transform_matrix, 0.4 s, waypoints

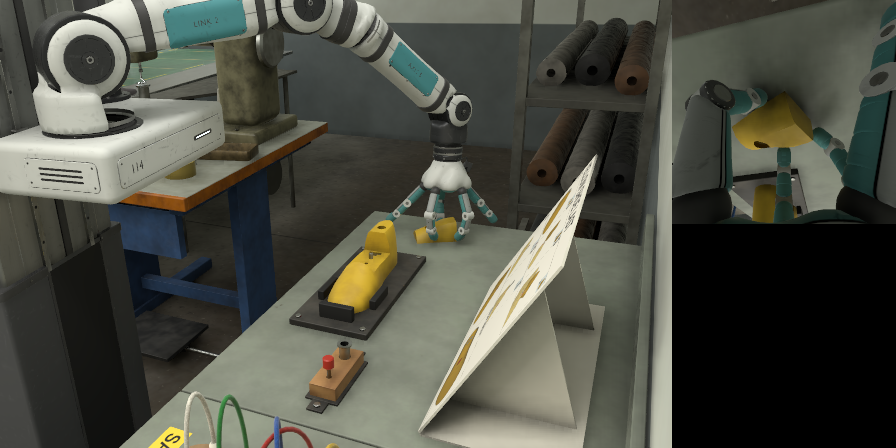R 509 492 20, 0 -13 -99, 33 -94 12, 68, tips 0 -42 146, 112 -36 130, 25 34 147, -25 34 147, -111 -36 131. Camera 729 -790 568, -31 87 -38, 94 33 -4
matrix: 0.944 0.330 -0.001 0.509 0.327 -0.936 -0.132 0.492 -0.044 0.124 -0.991 0.020; gripper: 0.068; thumb: 0.000 -0.042 0.146; index: 0.112 -0.036 0.130; middle: 0.025 0.034 0.147; ring: -0.025 0.034 0.147; little: -0.111 -0.036 0.131

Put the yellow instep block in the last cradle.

matrix: 0.941 0.339 -0.013 0.509 0.334 -0.933 -0.136 0.492 -0.058 0.124 -0.991 0.019; gripper: 0.062; thumb: 0.000 -0.039 0.147; index: 0.113 -0.036 0.130; middle: 0.022 0.031 0.147; ring: -0.022 0.031 0.147; little: -0.113 -0.037 0.129
